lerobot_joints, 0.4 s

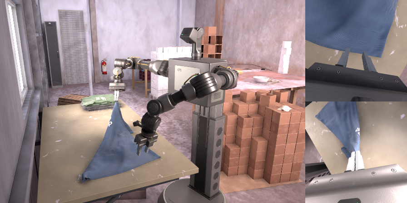R joints 124 89 -117 129 -60 9 -95, 420 -398 1020, 38 43 -82, 75 -66 0, 2. L joints 97 22 -123 86 -40 18 -113, 579 122 875, -1 -37 -93, -100 3 0, 39. Torso joints 737. Base. Camera 1244 1032 1467, -60 -75 -27, -78 63 0
{"right_j1.pos": 123.9, "right_j2.pos": 88.7, "right_j3.pos": -116.8, "right_j4.pos": 129.0, "right_j5.pos": -60.0, "right_j6.pos": 9.3, "right_j7.pos": -94.6, "right_grip.pos": 2, "left_j1.pos": 97.4, "left_j2.pos": 22.1, "left_j3.pos": -123.5, "left_j4.pos": 86.3, "left_j5.pos": -39.6, "left_j6.pos": 18.1, "left_j7.pos": -112.8, "left_grip.pos": 35, "t1.pos": 736.9, "forward.pos": 0.0, "left.pos": 0.0, "turn_left.pos": 0.0}

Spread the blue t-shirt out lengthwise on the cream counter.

{"right_j1.pos": 123.9, "right_j2.pos": 88.7, "right_j3.pos": -116.8, "right_j4.pos": 129.1, "right_j5.pos": -60.0, "right_j6.pos": 9.2, "right_j7.pos": -94.5, "right_grip.pos": 0, "left_j1.pos": 93.4, "left_j2.pos": 20.7, "left_j3.pos": -123.3, "left_j4.pos": 84.8, "left_j5.pos": -37.7, "left_j6.pos": 15.3, "left_j7.pos": -112.3, "left_grip.pos": 35, "t1.pos": 737.0, "forward.pos": 0.0, "left.pos": 0.0, "turn_left.pos": 0.0}
